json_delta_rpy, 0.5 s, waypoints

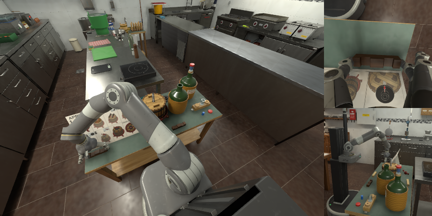R 470 434 31, 0 0 -100, 2 100 0, 124, tips 0 -77 176, 30 108 171, 0 69 179, -30 107 170. Base. Camera 11 123 834, 59 -29 -75, -43 -90 0

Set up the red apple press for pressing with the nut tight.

{"arm": {"position": {"x": 1.3, "y": -18.3, "z": 48.0}, "grip": 0.71, "thumb": {"thumb_x": 0.0, "thumb_y": 11.4, "thumb_z": 1.8}, "index": {"index_x": 0.0, "index_y": -4.4, "index_z": 2.1}, "middle": {"middle_x": 0.0, "middle_y": -19.3, "middle_z": 0.9}, "ring": {"ring_x": 0.0, "ring_y": -9.4, "ring_z": 4.8}}, "base": {"forward": 0.1, "left": 0.0, "turn_left": 0.0}}
